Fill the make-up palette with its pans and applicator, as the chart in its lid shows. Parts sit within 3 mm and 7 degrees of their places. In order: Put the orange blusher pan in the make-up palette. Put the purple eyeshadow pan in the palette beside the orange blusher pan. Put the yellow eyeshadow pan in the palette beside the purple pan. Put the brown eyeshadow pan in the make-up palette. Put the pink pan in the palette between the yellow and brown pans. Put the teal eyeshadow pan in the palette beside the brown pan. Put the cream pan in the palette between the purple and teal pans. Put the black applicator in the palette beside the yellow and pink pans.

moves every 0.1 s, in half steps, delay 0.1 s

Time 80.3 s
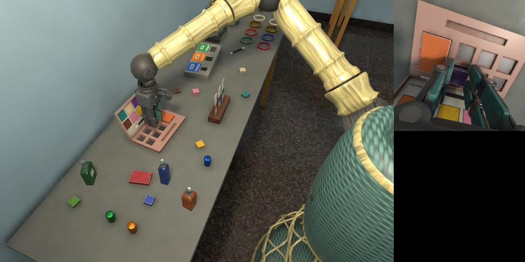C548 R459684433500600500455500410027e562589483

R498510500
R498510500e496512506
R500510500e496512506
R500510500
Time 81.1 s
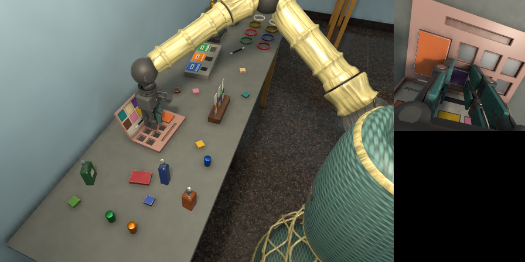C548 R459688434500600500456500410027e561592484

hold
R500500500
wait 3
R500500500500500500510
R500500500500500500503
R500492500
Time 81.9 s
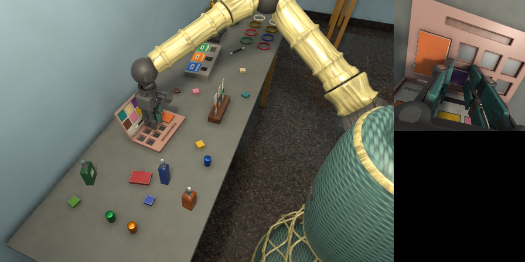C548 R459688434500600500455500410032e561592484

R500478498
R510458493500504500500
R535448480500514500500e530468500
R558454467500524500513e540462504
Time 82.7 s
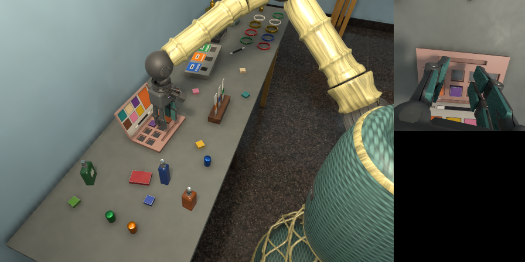C548 R477677424499600500433500426044e574578484

R590500451500538498500e540458492
R588504451500538500500e538462490
R580510456500534500500
R566518464498528498500
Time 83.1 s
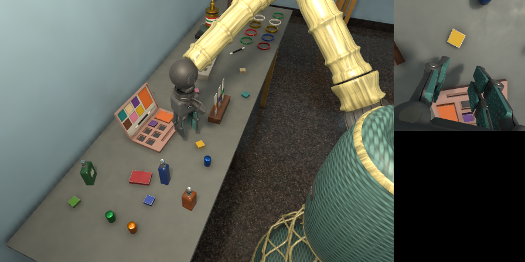C548 R496677413499600501415500447044e582570481

R543522478498518498500
R521522489500510498500
Re494504502
hold
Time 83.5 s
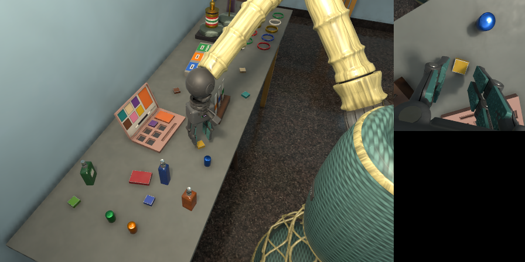C548 R504682409500600500410500457044e583567480

R500500500
hold
R500506498
R500518496500498500500
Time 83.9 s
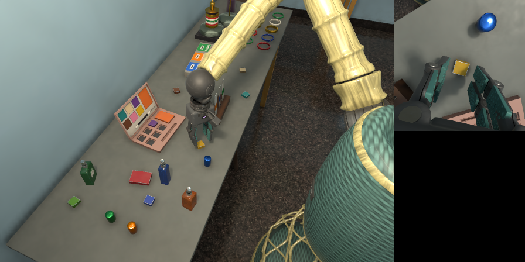C548 R504682409500600500410500457044e583568480

R500530496
R500530496500498500500
R500522498
R500514498
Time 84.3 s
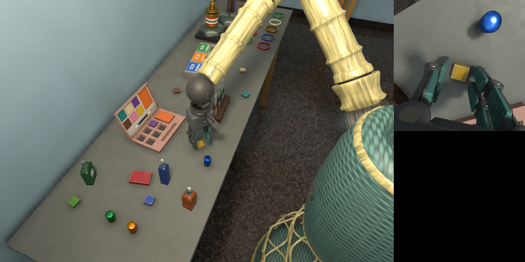C548 R504688409500600500410500456044e579569479

hold
hold
R500500500500500500479
R500500500
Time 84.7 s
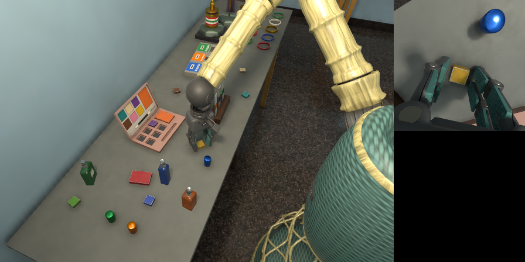C548 R504689408500600500410500456044e579569479

hold
hold
R500498500
R500482500e510502507
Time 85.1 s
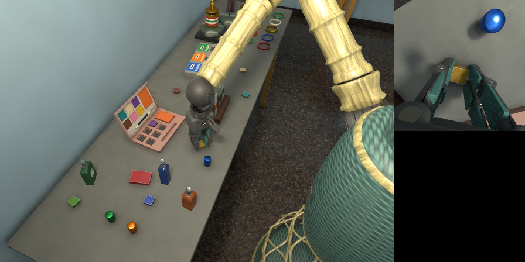C548 R504689409500600500410500456027e579569479

R500464500500498500500e519496509
R482452509500490500500e517498511
R461450520500480500500e509508514
R442466531500472500500e493522516
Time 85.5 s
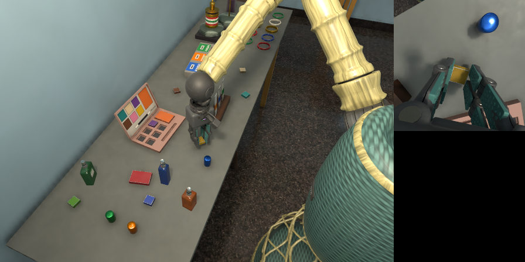C548 R501681410500600500413500451028e582570481

R432484538500466500500e477532515
R428496540500464500500e471536514
R428502540500464500500e469536512
R428502540500462502500e466536510
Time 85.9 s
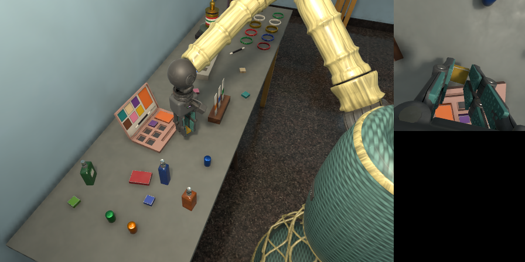C548 R487677418501600500427500431028e576577484

R428504540500462502500e466536506
R432510538500466502500e466536504
R440518533500470502500e466534502
R457522524502478502500e472528501
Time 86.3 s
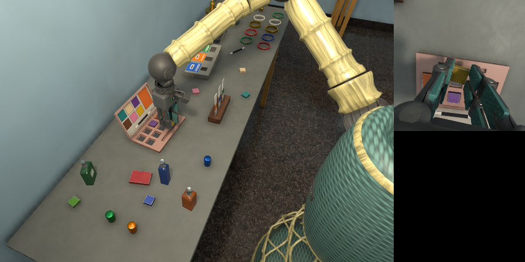C548 R472679427500600499448500415028e569585486

R477526511502488500500
R490518503
R498508500500498502500
hold
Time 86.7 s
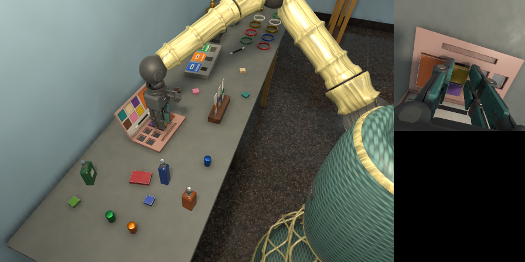C548 R467683430500600500455500411028e566588486

hold
hold
R500502498
R500506498
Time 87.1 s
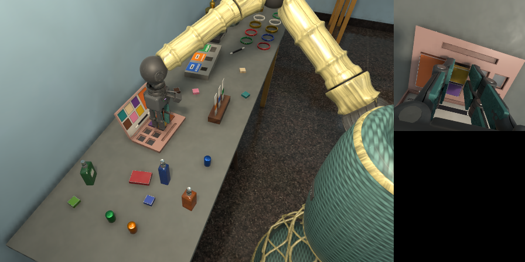C548 R467684430500600500456500410028e566588486

R500510498
R500512498
R500510498
R500510498
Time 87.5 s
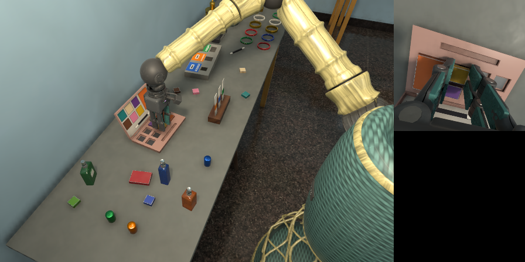C548 R467686429500600500456500410028e565588486

R500510500
R500508500
R500504500
hold
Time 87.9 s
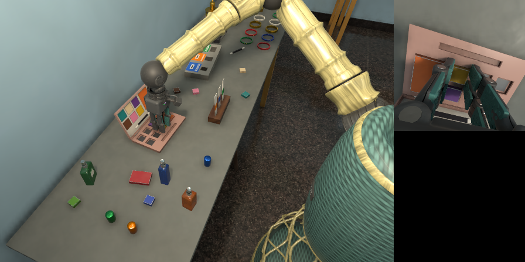C548 R467688429500600500456500410028e565589486

hold
R500502498500500500510
R500502498500500500503
R500494500
R500474500
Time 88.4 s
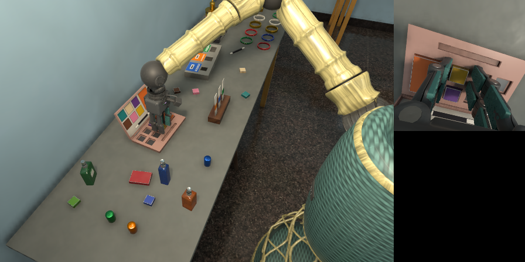C548 R467688429500600500456500410031e565589485

R503456510500496500500e516490505
R508446532500486500500e531496520
R511452557500478500513e540504532
R514470579500470500500e544516542
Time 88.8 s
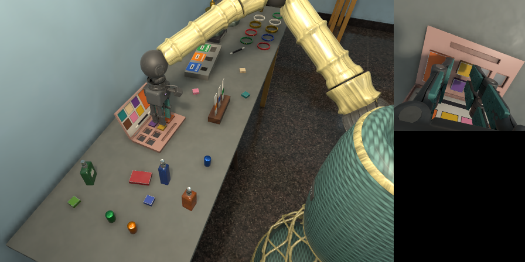C548 R469677436500600500464500407031e571588489

R517490589500464500500e547526548
R519500595500462498500e547530548
R519500593500464498500e544530544
R517500591502464500500e544530540
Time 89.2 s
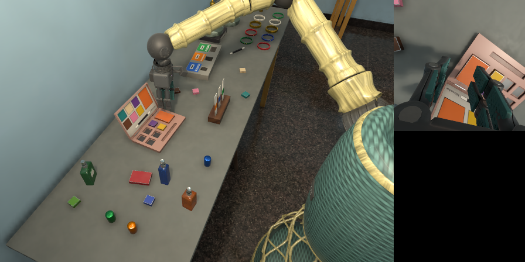C548 R472676456500600499490499400044e581594500

R517500591502464500500e542528536
R519500593502464500500e542528534
R517504589500464500500e540528532
R516512581500466500500e533528526
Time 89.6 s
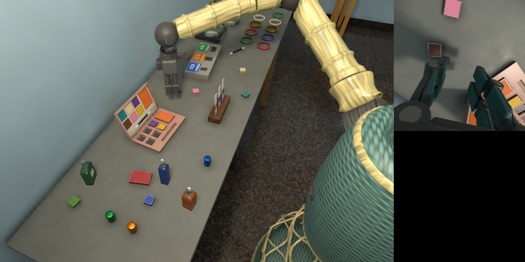C548 R476676474500600500514500401044e588599505

R511518565502474500500e523526521
R508524540502484500500
R503522520500492500500
R500512506
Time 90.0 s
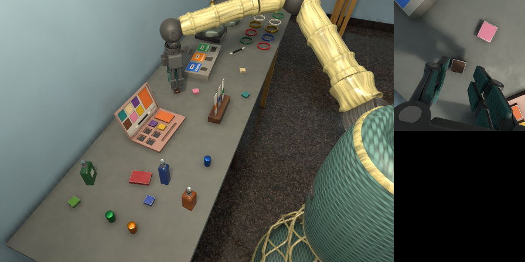C548 R478681486500600500531500405044e594604510

hold
R500498496502500500500
hold
R500504498
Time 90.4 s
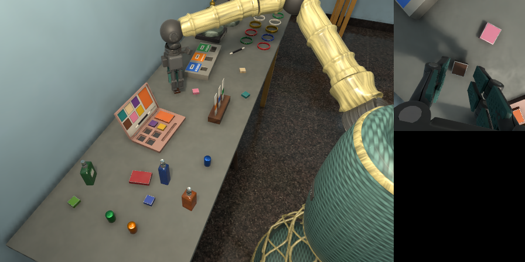C548 R478682486500600500531500405044e594605511

R502518500
R502530500
R502530500
R500522498
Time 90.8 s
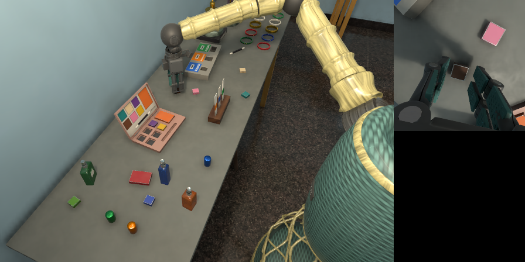C548 R478687486500600500531500405044e593606511

R500512498
R500506498
hold
hold
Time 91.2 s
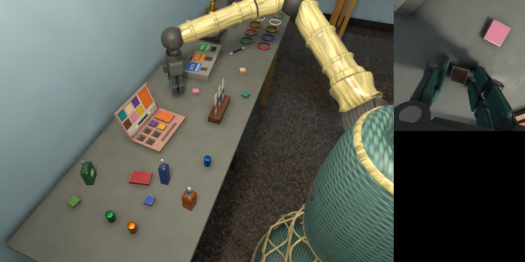C548 R478689486500600500531500405044e593607511

R500498500500498500479
hold
hold
hold
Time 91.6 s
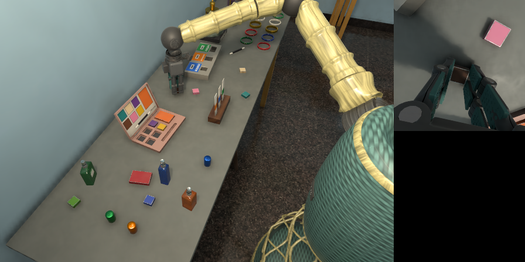C548 R478689486500600500532500405028e593607511

R500490498
R500470498e506494500
R497448488500504500500e504486496
R492434464500512500500e495472486
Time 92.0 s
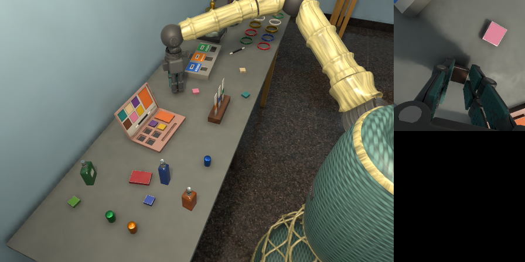C548 R478683486500600500531500405028e594605511

R483440437500518500500e477462473
R475462411502526500500e460462466
R472486395500530498500e448466461
R472498391500532500500e444468457
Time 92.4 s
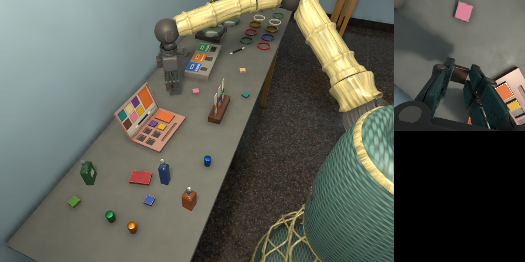C548 R474674468500600500514500401028e586597504

R472500391500532500500e446470455
R472498391500532500500e443472453
R470500389498534502500e443472449
R470502391498534502500e443472445
